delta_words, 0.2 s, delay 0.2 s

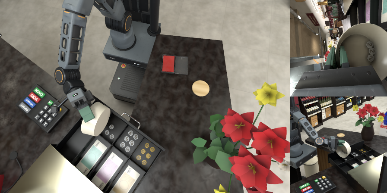R -229 570 103, 50 14 -86, -16 99 7, 11. Camera 781, -3 95 31, 100 4 0

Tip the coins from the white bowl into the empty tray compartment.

R left 19 down 3 away 8 tipnear 4 ccw 1 tipright 8 close 11
